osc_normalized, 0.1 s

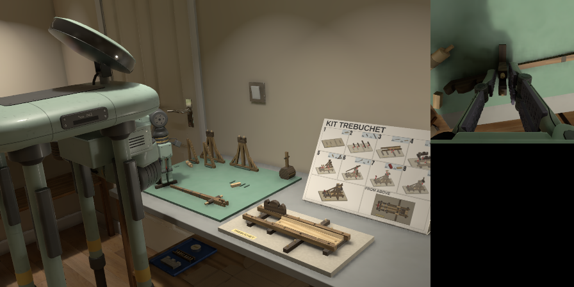R 480 218 867, 0 0 -100, -21 -98 0, 21. Base. Camera -460 -1110 1454, 65 71 -28, 71 -69 -8

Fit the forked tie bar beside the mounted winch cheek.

[0.000, 0.001, -0.003, 0.000, 0.001, 0.014, 0.99, 0.000, 0.000, 0.000]
